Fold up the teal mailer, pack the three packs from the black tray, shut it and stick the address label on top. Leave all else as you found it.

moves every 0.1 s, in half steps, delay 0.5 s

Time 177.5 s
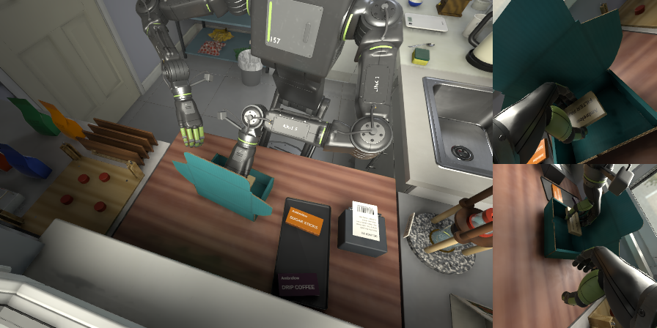C556 R449663389485598492546500411058t515510625i521583625m504583625r488584622l472586610e413598481 L484671350500600500546500589053t516487625i521420625m504420625r488420622l473423609e568614345

L503520501
L503508501
hold
hold
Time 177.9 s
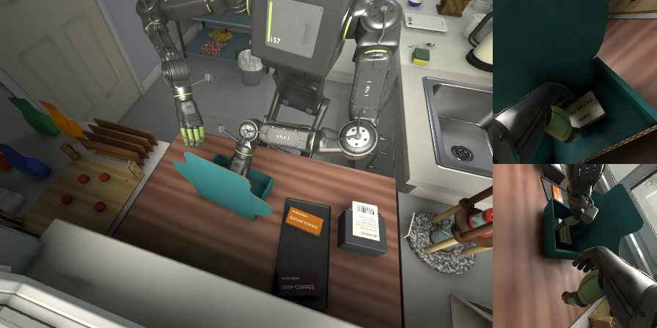C556 R449663389485598492546500411058t515510625i521583625m504583625r488584622l472586610e413598481 L484686350500600500546500589053t516487625i521420625m504420625r488420622l473423609e568622350

hold
hold
L504496498
hold
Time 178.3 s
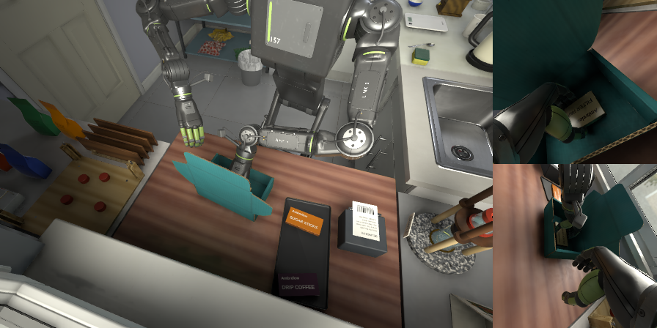C556 R449663389485598492546500411058t515510625i521583625m504583625r488584622l472586610e413598481 L484689350500600500546500589053t515487625i521420625m504419625r488419622l473423609e568623350

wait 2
Lt500493500i500503500m500502500r500501500
Lt501500500i500501500m500501500r500501500
Lt500502500i500498500m500498500r500498500l500498500
Lt500504500i500496500m500496500r500495500l500495500
Lt499508500i500491500m500491500r500491500l500489500
Lt499506500i500493500m500493500
hold
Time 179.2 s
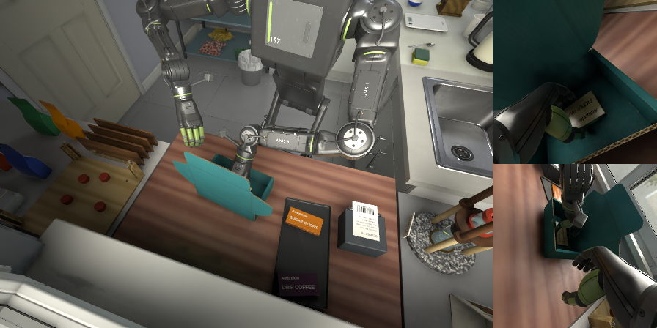C556 R449663389485598492546500411058t515510625i521583625m504583625r488584622l472586610e413598481 L484689350500600500546500589055t516489625i521419625m504419625r488419622l473423609e568623350

Ll500497499
hold
Lt500499500
hold
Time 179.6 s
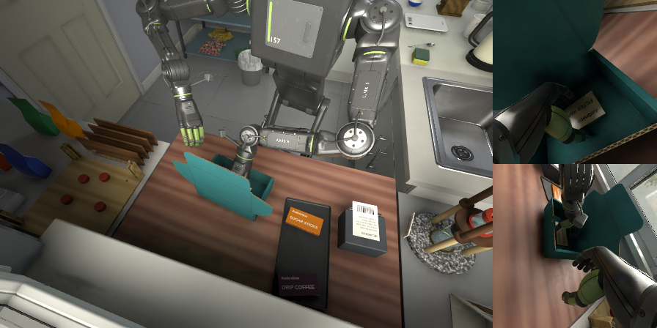C556 R449663389485598492546500411058t515510625i521583625m504583625r488584622l472586610e413598481 L484689350500600500546500589069t515496625i521411626m504411625r487411622l473412609e568623350

hold
L503474501
L503450501e499474485
L503430501
L507420501
L522418495
L540428485
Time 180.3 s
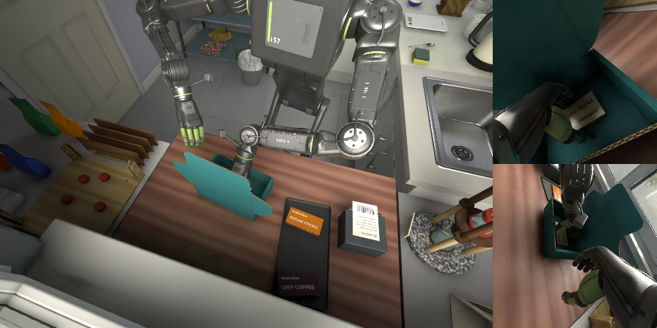C556 R449663389485598492546500411058t515510625i521583625m504583625r488584622l472586610e413598481 L484687350500600500546500589070t515495625i521410625m504411625r487410622l473409609e568622350

L564456472e560466476
L585480460
L595492457500498500500
L595496457
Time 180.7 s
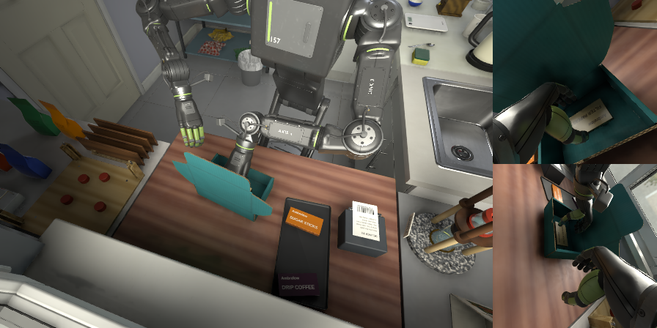C556 R449663389485598492546500411058t515510625i521583625m504583625r488584622l472586610e413598481 L487669349499600500546500589070t515495625i521410625m504411625r488410622l473409609e570615345

L595496457499498498500e598476503
L594496455e598468508
L591498454500498500500e596470516
L591502454e590472523
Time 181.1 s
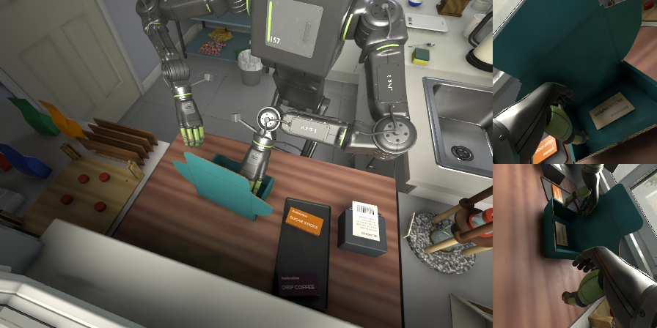C556 R449663389485598492546500411058t515510625i521583625m504583625r488584622l472586610e413598481 L505665341499600500545500589070t515495625i521410625m504411625r488410622l473409609e588609342

L589504451500496500500e581472526
L582508450500494500500
L567510456500494500500
L550508466
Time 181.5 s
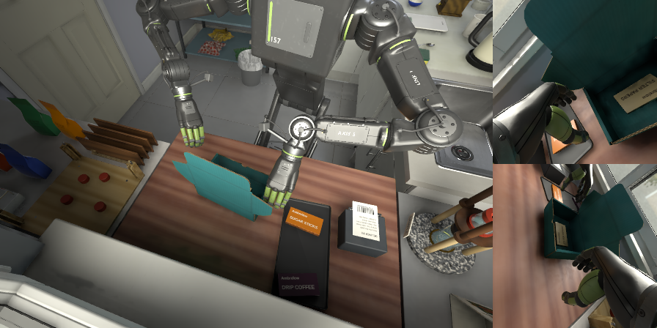C556 R449663389485598492546500411058t515510625i521583625m504583625r488584622l472586610e413598481 L525665331500600500544500590070t515495625i521410625m504411625r488410622l473409609e609604344

L525504484
L507500496
hold
hold
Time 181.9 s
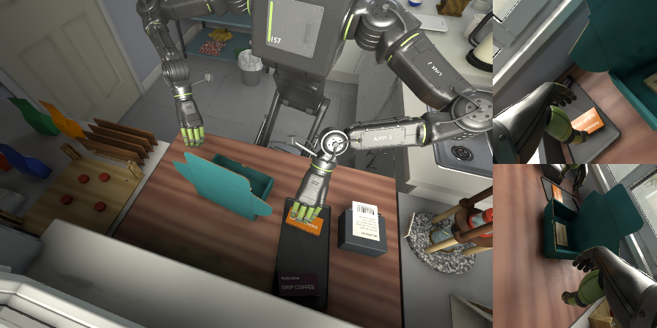C556 R450663389485598492546500411058t515510625i521583625m504583625r488584622l472586610e413598481 L540667321500600500541500591070t515495625i521410625m504411625r488410622l473409609e625599349

hold
hold
hold
L500498504
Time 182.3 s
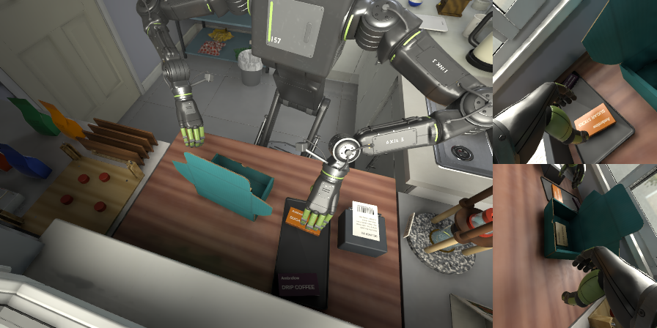C556 R449663389484598492546500411058t515510625i521583625m504583625r488584622l472586610e413598481 L543667319500600500541500591070t515495625i521410625m504411625r488410622l473409609e627598351

hold
L499500503
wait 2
L501518502
L503540501
L503556501500502500500
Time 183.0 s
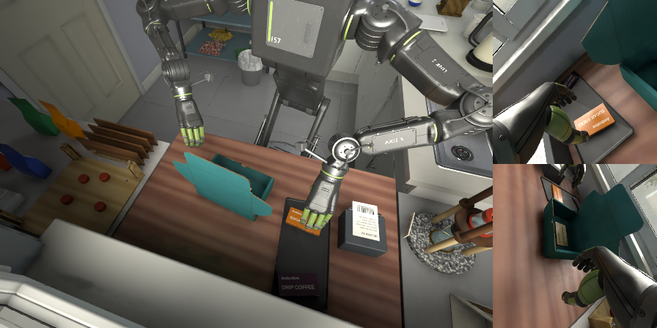C556 R449663389485598492546500411058t515510625i521583625m504583625r488584622l472586610e413598481 L543667319500600500541500591070t515495625i521410625m504411625r488410622l473409609e627598351

L501564502
L501558502e485520497
L503548501
L501538502
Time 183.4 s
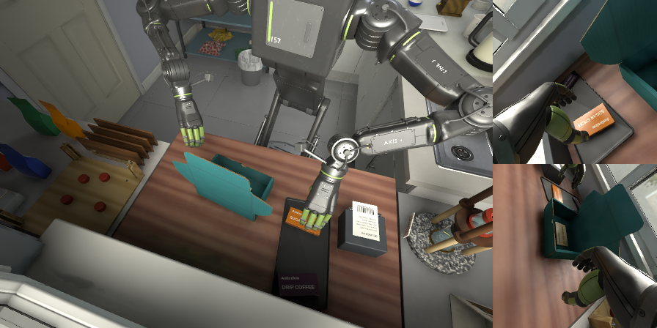C556 R449663389484598492546500411058t515510625i521583625m504583625r488584622l472586610e413598481 L543671319500600500541500591070t515495625i521410625m504411625r488410622l473409609e626600351

L502532504500502500500
L501516502
L501502502500500500500
hold
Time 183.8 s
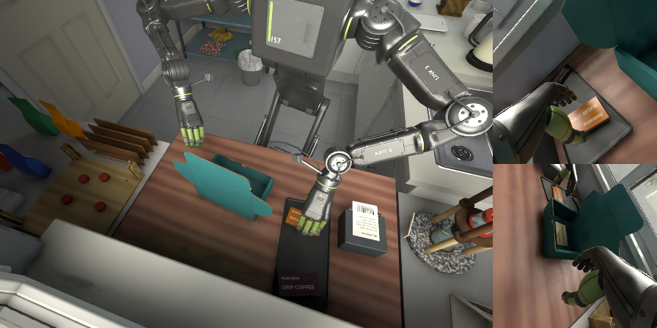C556 R449663389484598492546500411058t515510625i521583625m504583625r488584622l472586610e413598481 L543685319500600500542500591070t515495625i521410625m504411625r488410622l473409609e623605350

L500496500
Lt500497500i500505500m500505500r500505500l500505500
Ll500505500
L501498502t500497500i500505500m500505500r500505500l499503500
